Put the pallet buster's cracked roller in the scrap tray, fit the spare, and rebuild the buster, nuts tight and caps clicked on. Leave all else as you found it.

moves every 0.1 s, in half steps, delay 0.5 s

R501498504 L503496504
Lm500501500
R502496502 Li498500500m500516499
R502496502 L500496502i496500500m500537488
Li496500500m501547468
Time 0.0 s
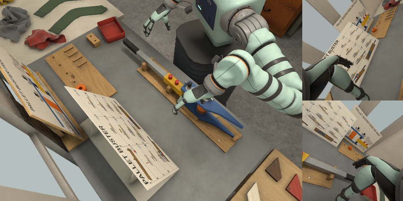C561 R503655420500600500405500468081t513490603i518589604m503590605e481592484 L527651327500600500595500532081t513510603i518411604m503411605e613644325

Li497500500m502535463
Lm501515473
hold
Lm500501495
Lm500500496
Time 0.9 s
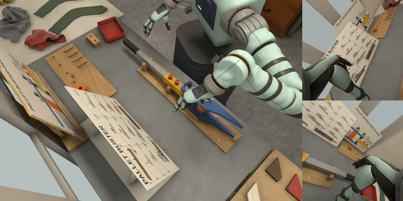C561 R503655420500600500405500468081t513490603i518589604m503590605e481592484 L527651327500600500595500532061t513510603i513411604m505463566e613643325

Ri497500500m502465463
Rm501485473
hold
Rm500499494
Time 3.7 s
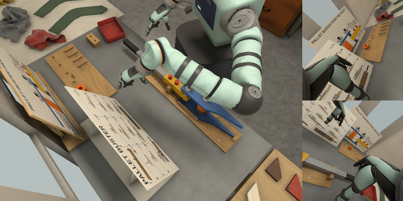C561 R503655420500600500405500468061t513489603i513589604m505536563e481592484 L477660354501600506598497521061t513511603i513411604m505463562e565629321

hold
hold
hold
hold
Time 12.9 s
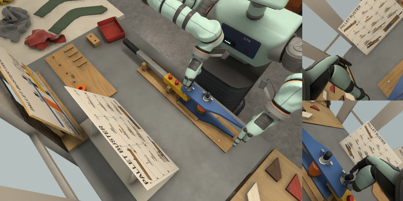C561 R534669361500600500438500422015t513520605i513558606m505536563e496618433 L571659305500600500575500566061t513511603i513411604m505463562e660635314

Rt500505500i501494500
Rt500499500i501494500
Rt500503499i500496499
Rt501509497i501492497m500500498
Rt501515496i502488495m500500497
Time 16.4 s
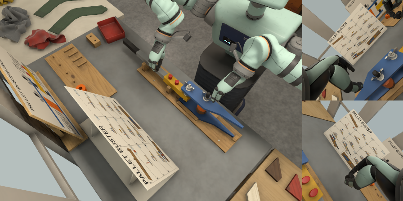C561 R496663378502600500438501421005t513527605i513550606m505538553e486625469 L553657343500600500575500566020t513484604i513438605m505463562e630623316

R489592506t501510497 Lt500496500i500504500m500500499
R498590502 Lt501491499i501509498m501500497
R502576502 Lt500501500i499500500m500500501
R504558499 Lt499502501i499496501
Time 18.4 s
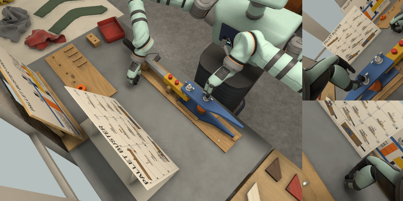C561 R476703387503600501439503421012t513522605i512556606m505538554e482641478 L550661349500600500575500566015t513480605i513442606m505463562e626624316

Rm500500502
hold
hold
L502504502
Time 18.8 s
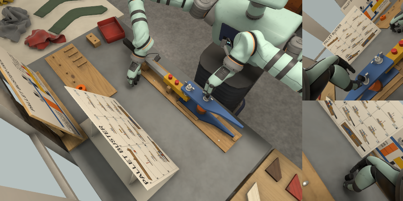C561 R476703387503600501438503421016t512519605i513560606m505536560e482641477 L550662349500600500575500566015t513480605i513442606m505463562e626624316

L500514500
L500520500
L500522500
L500520500
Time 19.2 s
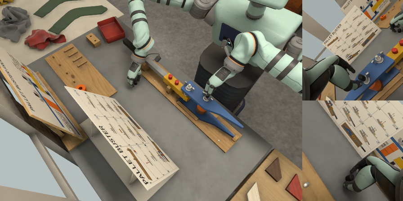C561 R476703386503600501439503421016t512519605i513560606m505536562e482641477 L551662348500600500575500566015t513480605i513442606m505463562e626624316

L500516502
L500508502
hold
hold
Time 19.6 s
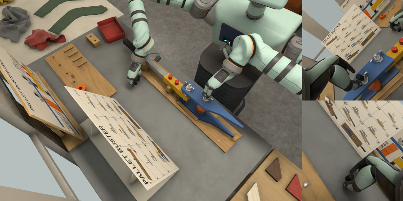C561 R476703386503600501438503421016t512519605i513560606m505536562e482641477 L550665348500600500575500566015t513480605i513442606m505463562e626626316

Lt500496500i500504500
Lt500494500i500506500
Li500506500
Lt500495500i501507500
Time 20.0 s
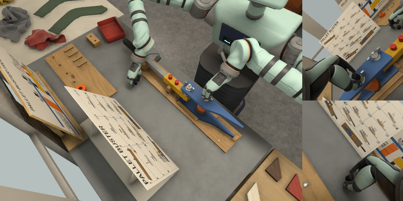C561 R476703386503600501439503421016t512519605i513560606m505536562e482641477 L550669348500600500575500566015t513480605i513442606m505463562e625628315

Lt500495500i501506500
Lt500499500
Lt501495498i501507497
Lt501489496i502511495m500500497
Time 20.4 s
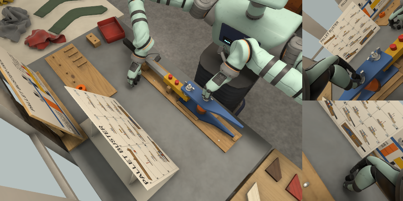C561 R476703386503600501438503421016t512519605i513560606m505536562e482641477 L550669348500600500575500566009t513476605i513446606m505463562e625628315

Lt501485495i502514494
hold
Lm500500497
L504492501t501487496
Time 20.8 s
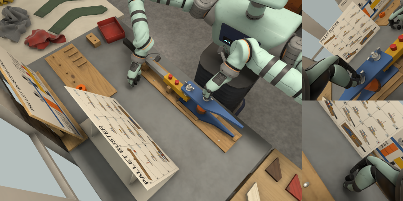C561 R476703386503600501438503421016t512519605i513560606m505536562e482641477 L550669348500600500575500566006t513475605i513449606m505463562e625628315

L504488499m500500497
L504486499
L504482501m500500497
L502484502
L502488500
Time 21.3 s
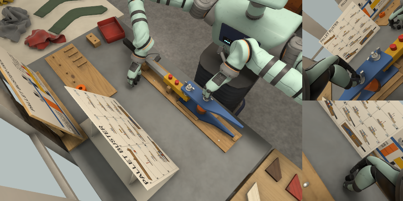C561 R476703386503600501438503421016t512519605i513560606m505536562e482641477 L550669348500600500575500566004t513473604i513450605m505463559e625628315

Lt502488496i502511496m500499498
Lt501493498i501507498
hold
hold
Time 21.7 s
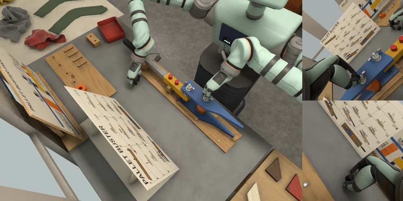C561 R476703386503600501438503421016t512519605i513560606m505536562e482641477 L550667348500600500575500566004t513473604i513450605m505463556e625627315

R502482502 L502484502i501506498
R502468502 L504472497t501494498m500500501e504498499
R502450502 L513466476498502500500e525504492
R502434500 L523468450500506500500m500501501e546518485
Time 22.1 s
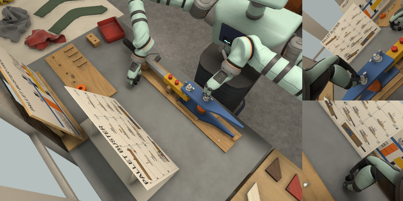C561 R476703386503600501439503421016t512519605i513560606m505536562e482641477 L550666348500600500575500566005t513474604i513450605m505462553e625626315

R504414499 L534484426500508500500m500501501
R506402499 L540504411500510500500t501492498
R512396498 L541510405502512500500i501507498
R524398497t500498500i500501500 L541510405502512498500t501491498i501508498m500499499
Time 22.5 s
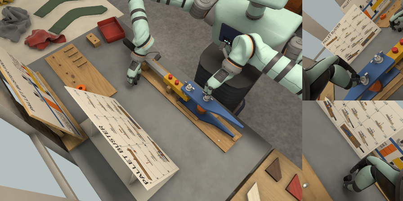C561 R476700386503600501438503421016t512519605i513560606m505536562e482640478 L550663348500600500575500566005t513474604i513450605m505462553e626625316

R547412491 L541510405500510498500t501490497i501509497
R573432486500500502500 L539510408500510500500
R590456481t501497500i500503499e506466459 L539510408500512500500m500500499
R602476479t501499500i500501499e505470451 L539514408500512498500
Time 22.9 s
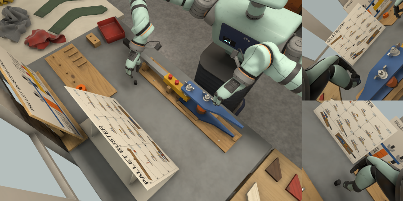C561 R476683386503600501438502421016t512519605i513560606m505536562e484634479 L556660333500600500579500561005t513474604i513450605m506463554e640631312

R604486479500502500500t500496500i500504500 L538528414500512498500
R604488479498502502500t500498500 L534546424500512500500
R604490481t500495500i500505500 L524568444
R604488481t500498500i500502500 L513586466498502500500
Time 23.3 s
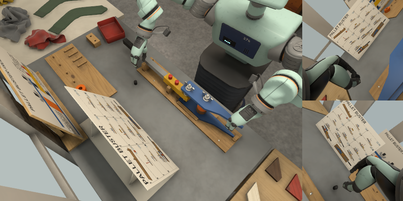C561 R489663383502600501438502421018t512517605i513561606m505536562e486625473 L566663309501600502585498553005t513473604i513450605m506462553e658639312

R602488481t500495500i500504500 L506594485
R598492482500500500500t500498500i500502500 L502594500
R583504484t500496500i500504500 L501580504
R563520489 L501560504
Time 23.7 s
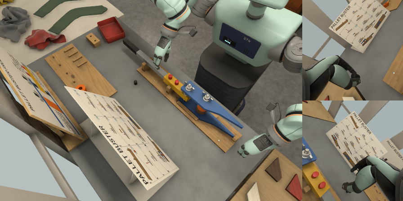C561 R509660379501600500437500422023t513515605i513564606m505536562e487620463 L573670292502600503589497546005t513473604i513450605m506462553e664643313

R534528495 L501538504
R510526501 L499522504
R501514504 L499512504
L501508504t501493498i501507498
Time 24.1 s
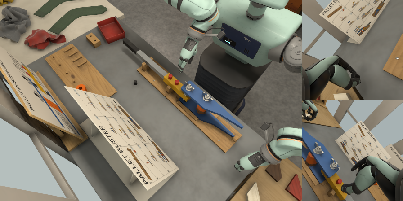C561 R532659374500600500437500422029t513511605i513568605m505536562e494613446 L574691287502600502589497545005t513473604i513450605m506462553e666651313

L500504502t500498499i500502499
L500500502t500501500i500499500
Lt500501500i500499500
Lt500502500i500498500
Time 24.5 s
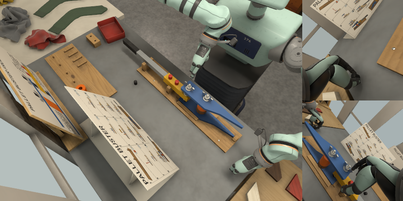C561 R541664372500600500437500422033t513508605i513571605m505536562e497613437 L574701287502600502589497545005t513473604i513450605m506462553e667655313

Lt500502500i500498500
Lt500506500i500493500m500500501
Lt500504500m500500502
Lm500502506
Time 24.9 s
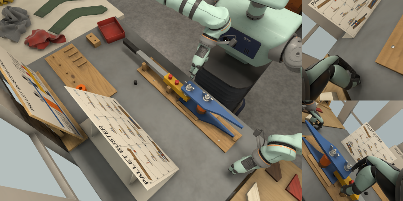C561 R541665372500600500437500422033t513508605i513571605m505536562e497614437 L574703287502600502589497545006t513474604i513449605m506462553e667656313

Lm500502506
Lm500501506
R499498504 L499496504m500499504
R497498507
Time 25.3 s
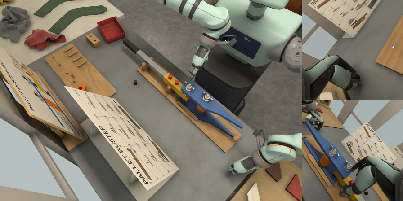C561 R541665372500600500437500422033t513508605i513571605m505536562e497614437 L574703287502600502589497545011t513477604i513445605m506462553e667656313

L499496504
hold
hold
hold
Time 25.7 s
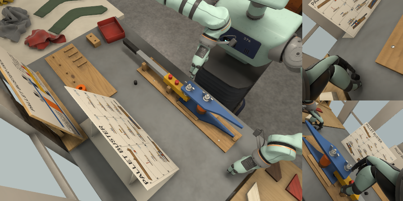C561 R541665372500600500437500422033t513508605i513571605m505536562e497614437 L574703287502600502589497545015t513480604i513441605m506464559e667656313

R500504502
R498512502
R498520502
R499526504
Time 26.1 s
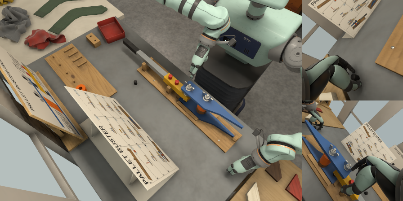C561 R540665372500600500437500422033t513508605i513571605m505536562e496614437 L574703287502600502589497545015t512480604i513441605m506463562e666656313

R499524504
R496516503
R488506504
R478500503
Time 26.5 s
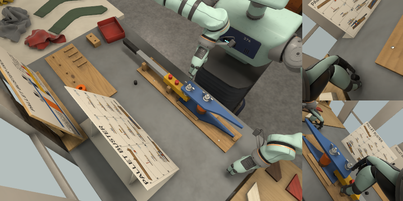C561 R540667372500600500437500422033t513508605i513571605m505536562e496614437 L574703287502600502589497545015t512480604i513441605m506463562e666656313

R468496488
R466496471
R486498456500500502500
R513500450
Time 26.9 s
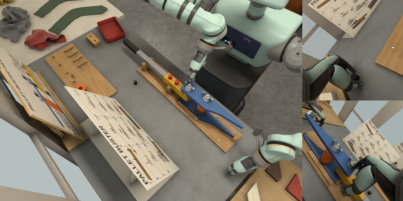C561 R539672372500600500438500422033t513508605i513571605m505536562e495617436 L574703287502600502589497545015t512480604i513441605m506463562e666656313

R538498466i500503500
R553496490i500503500
R551494517 L503494504
R538496541
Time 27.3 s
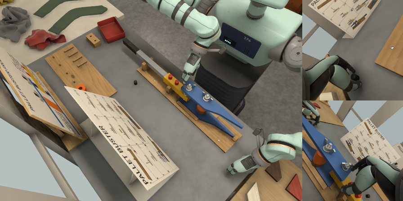C561 R533672368500600500437500422031t513508605i513568606m505536562e493619438 L574703287502600502589498545015t512480604i513441605m506463562e666656313

R512496553i501497500
R486496555i501494500
R463498540i500494500
R448498518i499494500
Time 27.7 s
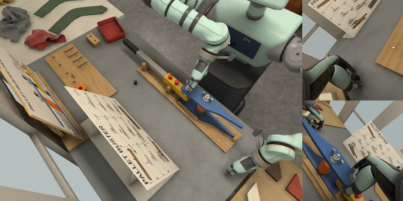C561 R541672362499600501437500422035t513508605i512574605m505536562e499617429 L574703287502600502589497545015t512480604i513441605m506463562e666656313

R450498489
R461498465
R487498451i499503500
R515498449i500504500
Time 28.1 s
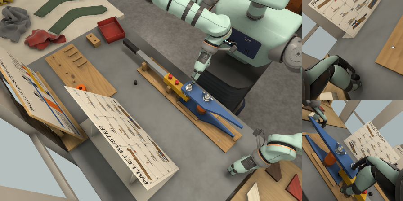C561 R542672372499600500438499422034t513508605i514572605m505536562e498616432 L574703287502600502589498545015t512480604i513441605m506463562e667656313

R538498466i500505500
R553496488e524502456
R551496517i501502500
R538496541
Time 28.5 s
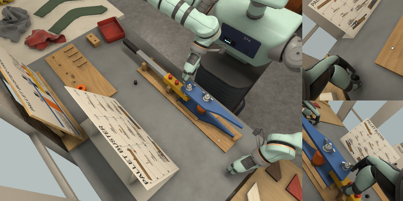C561 R533672368500600500438500422031t513508605i512566605m505536562e494618438 L574703287502600502589497545015t512480604i513441605m506463562e666656313

R512496555i502497500
R486496555i501495500
R463498538i500494500
R448498518i499495500
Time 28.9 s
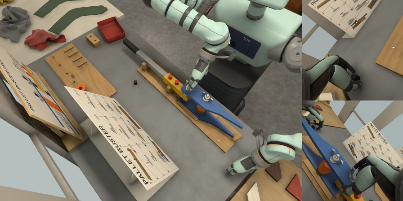C561 R541672362499600501437500422034t513508605i511573605m505536562e499618428 L574703287502600502589497545015t512480604i513441605m506463562e666656313

R450498489
R461498465
R487498451i499503500
R515498449
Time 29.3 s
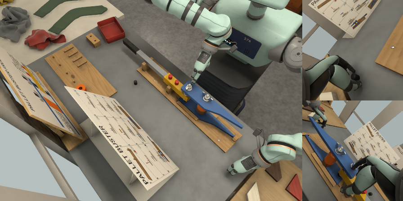C561 R542671372499600500438499422034t513508605i514572605m505536562e497616432 L574703287502600502589498545015t512480604i513441605m506463562e667655313

R538498466i500504501
R553498490i500504501
R551496517
R538496541i501499500
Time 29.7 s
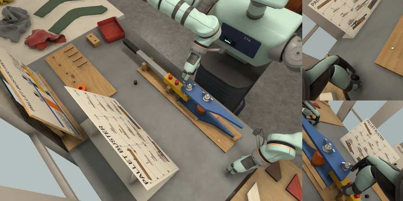C561 R533671368500600500438500422031t513508605i513566605m505536562e493618438 L574703287502600502589497545015t512480604i513441605m506463562e666656313

R512496553
R486496555i501495500
R463496540500500498500i501494500
R450498517
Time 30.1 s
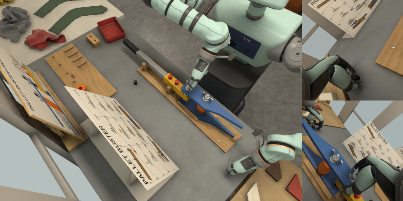C561 R541671362499600501437500422034t513508605i511574606m505536562e499617429 L574703287502600502589497545015t512480604i513441605m506463562e666656313

R450498489i499498499
R461498465
R487498451e504516471
R513498450i499504500
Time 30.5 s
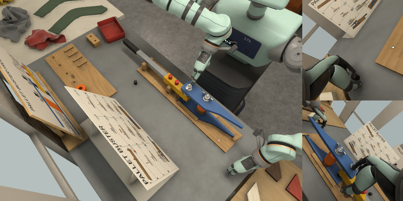C561 R541671372500600499438499421033t513508605i514571606m505536562e496616436 L574703287502600502589498545015t512480604i513441605m506463562e667656313

R538498466i499504500
R553496488i500504501
R551496517
R538496541
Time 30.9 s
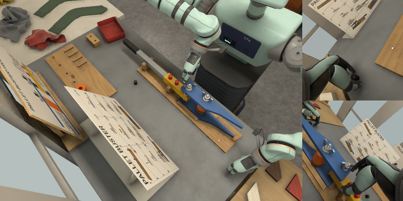C561 R533671368500600500438500422031t513508605i513566605m505536562e493618438 L574703287502600502589497545015t512480604i513441605m506463562e666656313

R514496555i502497500
R486496555i501495500
R463498538i500494500
R450498517
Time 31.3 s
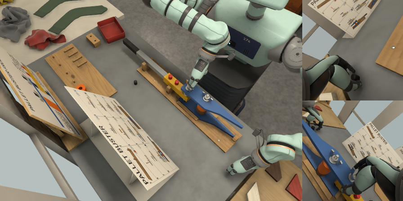C561 R542671363500600500437500422035t513508605i511574605m505536562e499617428 L574703287502600502589497545015t512480604i513441605m506463562e667656313

R450498489i499498500
R461498465
R487498453i499502500
R514496454i500502500
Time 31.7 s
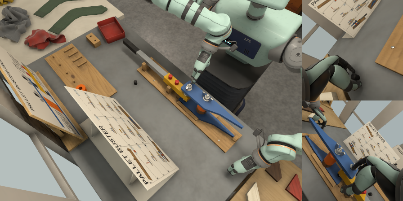C561 R542671372500600499438499422034t513508605i514572605m505536562e497616433 L574703287502600502589498545015t512480604i513441605m506463562e667656313

R526496472
R527496492
R516496502
hold
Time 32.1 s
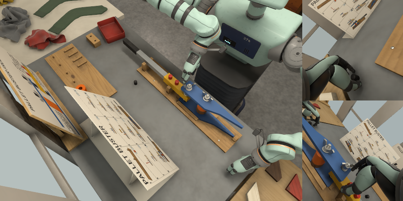C561 R533671368500600500438500422032t513508605i513568605m505536562e493618438 L574703287502600502589497545015t512480604i513441605m506463562e666656313

hold
hold
R496498501500506500500t500502500i500498500
R492498501500510500500t500504500i500496500
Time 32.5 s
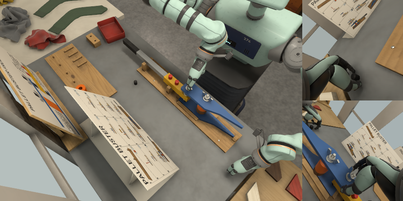C561 R538671362500600500438500422033t513508605i513570605m505536562e497618431 L574703287502600502589498545015t512480604i513441605m506463562e667656313

R490500501500512500500t500502500i500498500
R490500499500514500500t500504500i500495500
R492500499500516500500t500504500i500495500
R492500499498514500500t500504500i500495500
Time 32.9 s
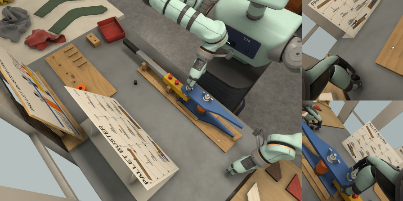C561 R538671362500600500437500422032t513508605i513570605m505536562e497617431 L574703287502600502589497545015t512480604i513441605m506463562e666656313

R490498499498512500500t500504500i500496500
R490498501500512500500t500504500
R494498503500508500500t500502500i500498500
Rt500506499i500493499m500500499
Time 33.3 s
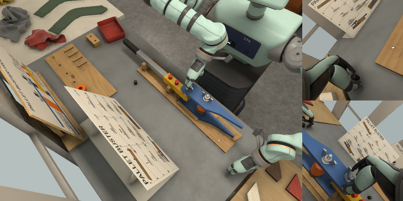C561 R536671361500600500430500429027t513512605i513566605m505536562e498617430 L574703287502600502589497545015t512480604i513441605m506463562e667656313

Rt500501500i500498500m500501500
Rt500505499i500495499m500500499
Rt500501500i500499500m500500501
Rt500504500i500496500m500500501
